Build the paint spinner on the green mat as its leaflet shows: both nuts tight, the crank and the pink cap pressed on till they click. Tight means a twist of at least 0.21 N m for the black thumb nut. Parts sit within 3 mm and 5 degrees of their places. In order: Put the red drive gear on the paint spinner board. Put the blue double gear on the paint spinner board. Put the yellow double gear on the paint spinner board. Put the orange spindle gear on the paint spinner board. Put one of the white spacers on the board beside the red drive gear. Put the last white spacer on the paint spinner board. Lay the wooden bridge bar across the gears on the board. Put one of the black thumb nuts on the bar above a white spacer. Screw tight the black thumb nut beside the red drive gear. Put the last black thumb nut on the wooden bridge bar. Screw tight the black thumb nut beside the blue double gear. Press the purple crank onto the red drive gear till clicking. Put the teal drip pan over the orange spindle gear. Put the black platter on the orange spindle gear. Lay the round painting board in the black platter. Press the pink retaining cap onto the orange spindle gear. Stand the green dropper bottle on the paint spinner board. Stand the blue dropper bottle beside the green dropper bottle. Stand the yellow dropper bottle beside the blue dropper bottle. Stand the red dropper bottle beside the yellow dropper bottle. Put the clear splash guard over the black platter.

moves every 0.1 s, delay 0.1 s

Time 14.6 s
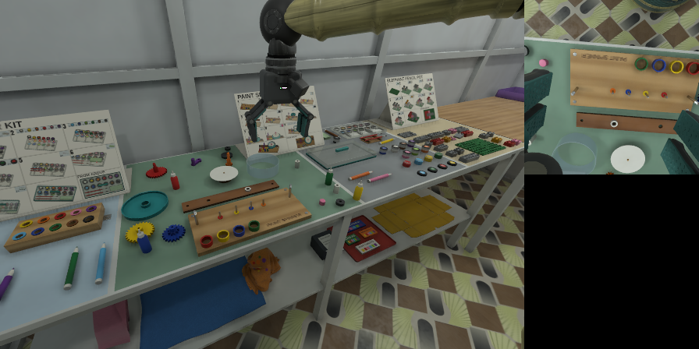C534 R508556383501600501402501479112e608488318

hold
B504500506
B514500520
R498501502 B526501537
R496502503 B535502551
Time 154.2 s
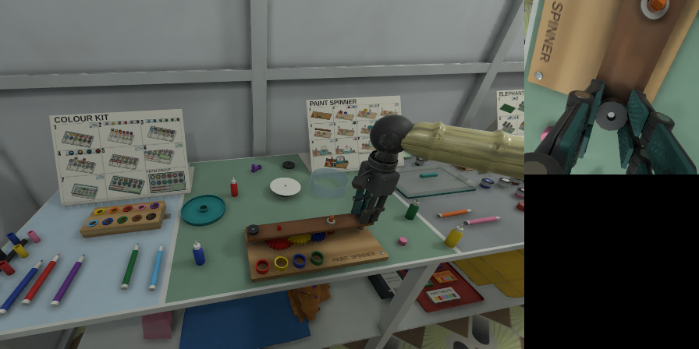C534 R569608371500600501488499599026e666551299

R500499500500509500500
R499500500
hold
hold
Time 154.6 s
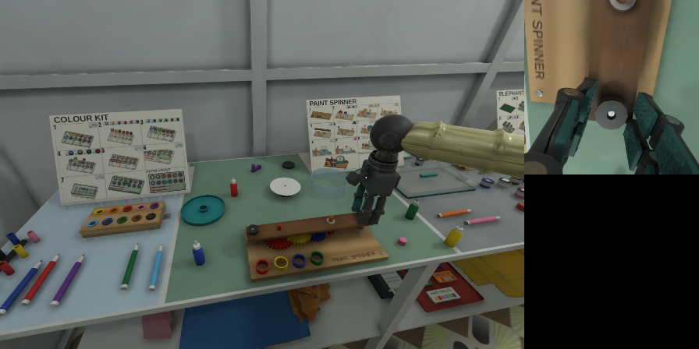C534 R569608371500600501502499600040e666550299

R500499500500497500500e500503501
R500499500500479499500e502505501
R500500499500460499500
R500500499500452500500
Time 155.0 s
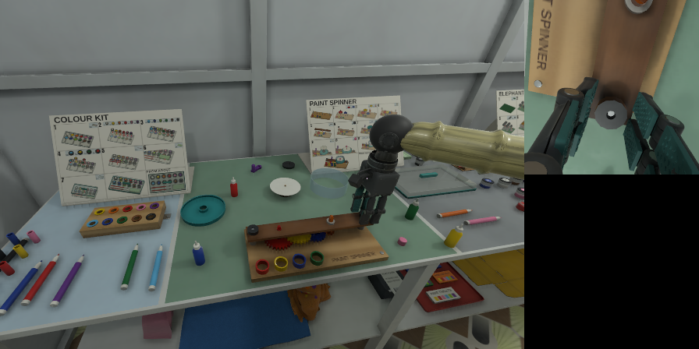C534 R569608371500600501471499596040e666552300

R499499500500450500500
R500499500500450500500
R500500500500450500500e500504501
R500500500500450500500
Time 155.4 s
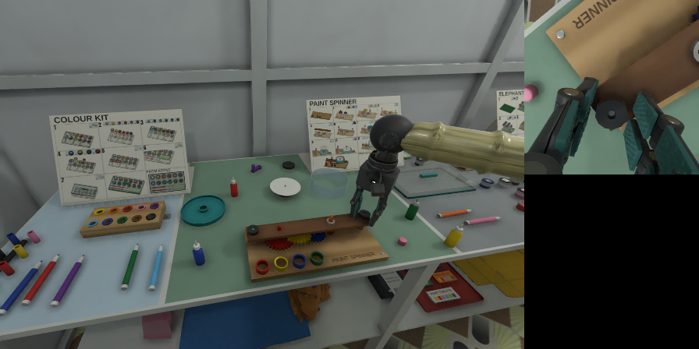C534 R569608371500600501413500550040e666553300

R500500500501450500500
R499499500501450500500
R499499500500450500500e500504502
R499499500500450499500
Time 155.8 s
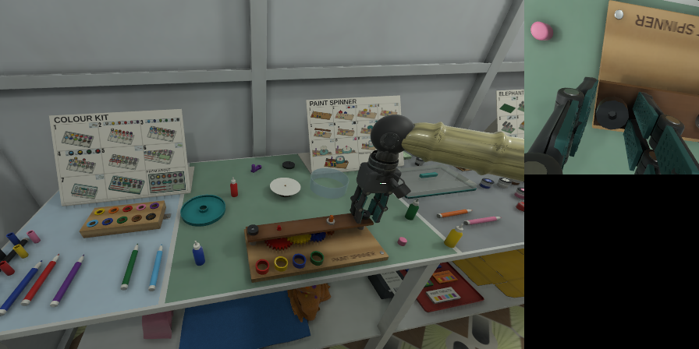C533 R569608371500600501401500486040e666554300

R500500500500450500500
R500499500500449500500
R499500500500450500500
R499500500500450500500
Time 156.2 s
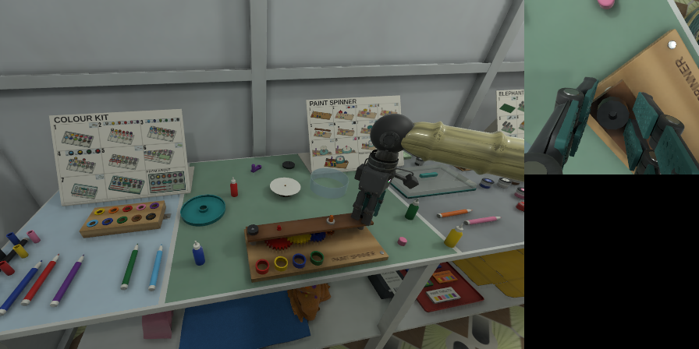C533 R569608372500600500438500422040e666555300

R499500500501450500500e501505501
R500499500501450500500
R500500499500450500500
R499500499500450500500
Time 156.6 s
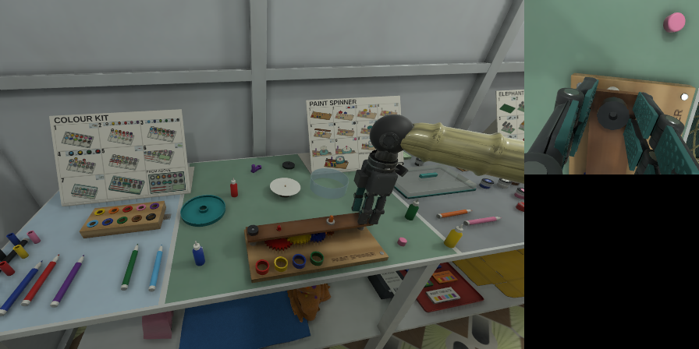C534 R569608372500600501509501400040e666556301

R499500500500449500500
R499499500500449499500e500503502
R499499500501450500500
R499499500500451500500
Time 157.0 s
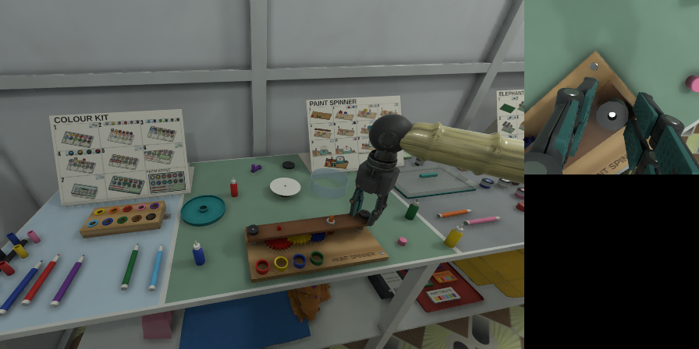C534 R569607372501600500575500434040e666556301

R499499499500450500500
R499500499500450500500
R500500499500450500500
R500500500500456500500
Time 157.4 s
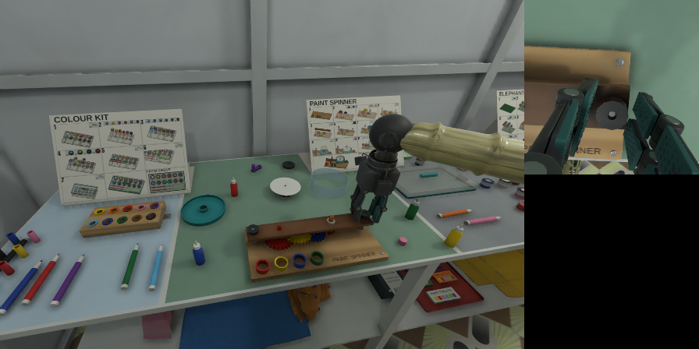C534 R569608371500600500600500503040e666557301

R499499500500466500500
R499499500501479500500
hold
R499500500500498500500
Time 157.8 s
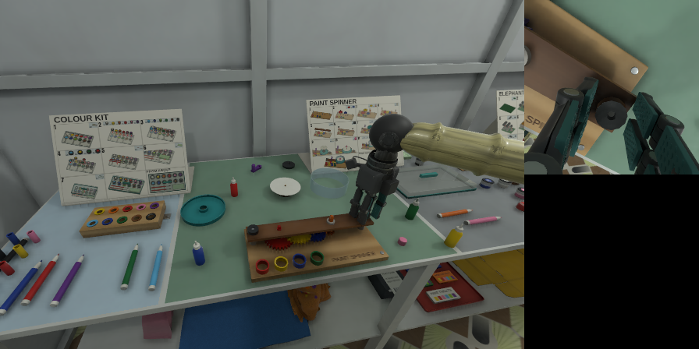C534 R569607371500600501589499546040e666557301

R499500500500500500481
hold
R500499499
hold
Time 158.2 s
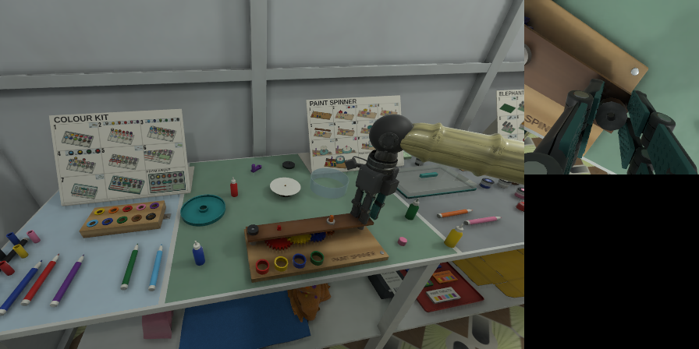C534 R569608372500600501589499546028e666557301

hold
R499499499500500500492
hold
hold
R499499499499521500500e501503501
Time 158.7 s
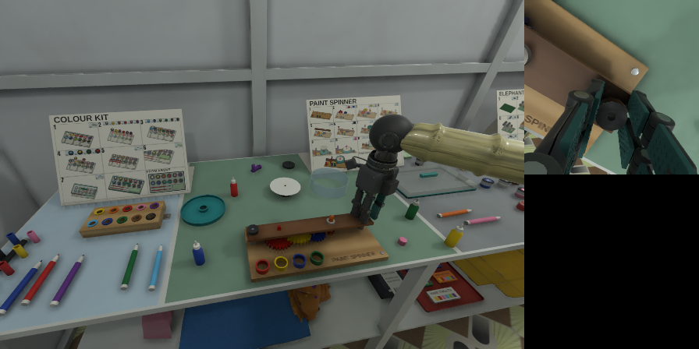C534 R569608371501600501589499546027e666557301

R500499500499542500500
R500499500500550500500
R499499500500551500500
R499499500500550501500
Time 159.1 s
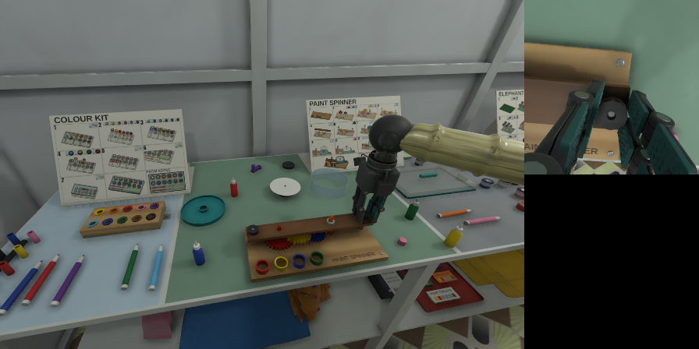C533 R569608372501600501598499478027e666557301

R499499500500550501504
R499499500500550500500
R499499500500551500500e500500500
R499499500500550500500
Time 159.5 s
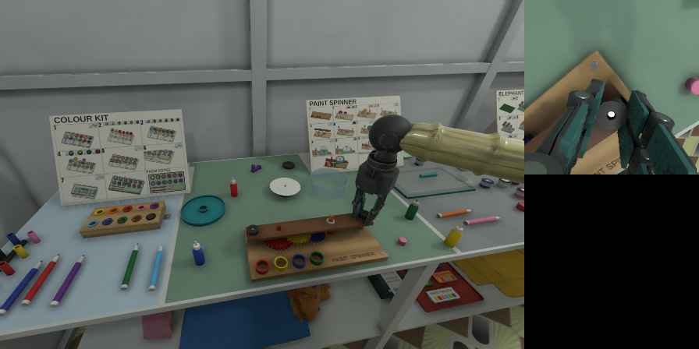C533 R569608371501600500564500423027e666556301

R499499501500550500500
R499499501500550500500
R499499501500550500500
R500499501500550500500e501501499
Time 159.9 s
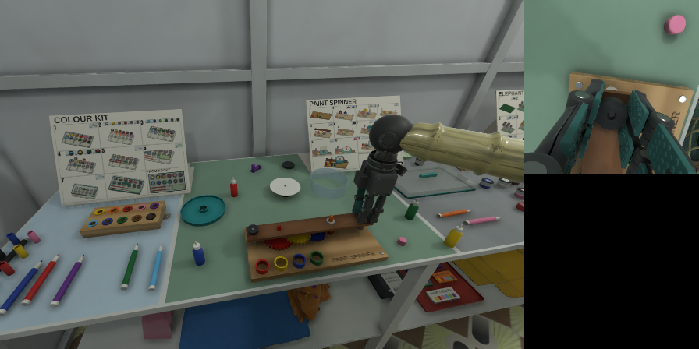C533 R569608371501600500485500401027e666555301

R500499501500551500500
R499499501500550500500
R499499501500550500500
R499499501500550500500
